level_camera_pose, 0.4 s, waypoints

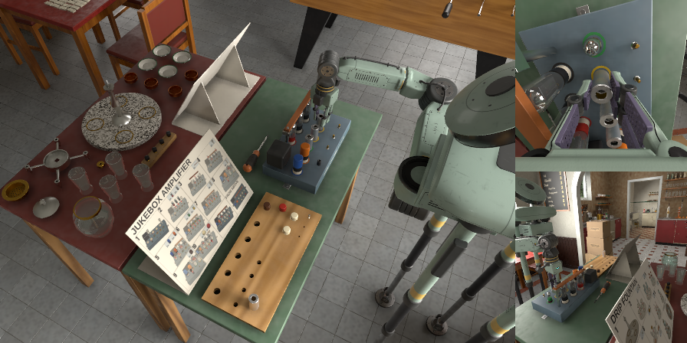R 216 1096 1087, 0 100 0, 77 0 -64, 26. Base. Camera 1189, -1 79 61, 100 2 0
R554774522500600500577500436026 B500500500

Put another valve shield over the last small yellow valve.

R554775522500600500568500427014
